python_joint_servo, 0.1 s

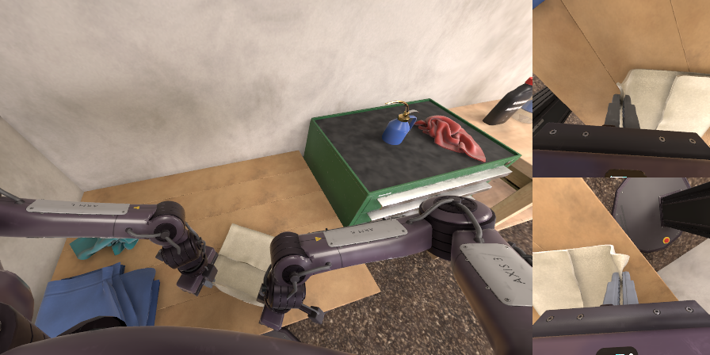R joints 69 14 -108 116 -70 -30 109, 236 15 851, -1 11 -99, -98 18 3, 4. L joints 74 64 -113 127 -58 -22 46, 271 203 851, -6 -12 -99, 98 -18 -4, 4. Torso joints 800. Base. Head 9 49. Camera 132 14 1508, 65 10 -75, 15 -99 0
right.servo_j([1.198, 0.247, -1.894, 2.027, -1.230, -0.516, 1.904])
right.gripper.move(0.004)
left.servo_j([1.288, 1.115, -1.976, 2.224, -1.017, -0.379, 0.807])
left.gripper.move(0.004)
torso.move(0.800)
base.move(0.000, 0.000, 0.000)
head.move(0.151, 0.850)

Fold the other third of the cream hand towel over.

right.servo_j([1.254, 0.293, -1.848, 2.019, -1.234, -0.399, 1.855])
right.gripper.move(0.000)
left.servo_j([1.344, 1.062, -1.925, 2.176, -1.113, -0.260, 0.862])
left.gripper.move(0.000)
